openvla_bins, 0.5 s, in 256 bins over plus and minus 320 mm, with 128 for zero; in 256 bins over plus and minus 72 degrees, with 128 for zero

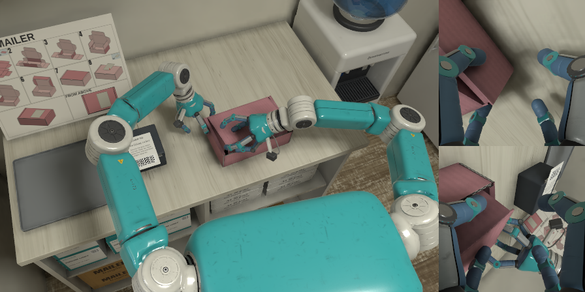R 35 -23 1091, -83 30 47, -50 -76 -40, 72, tips 0 -42 123, 43 0 123, 0 43 123, -44 0 123. L -62 -74 1208, 28 57 78, -84 53 -8, 72, tips 0 43 123, 43 0 123, 0 -43 123, -43 0 123. Base. Camera 1901, 2 -52 -85

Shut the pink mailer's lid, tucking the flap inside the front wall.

128 132 135 102 138 121 147 128 128 128 128 128 128 128 128 128 128 128 128 128 128 128 128 128 128 146 128 128 128 128 128 128 128 128 128 128 128 128 128 128 128
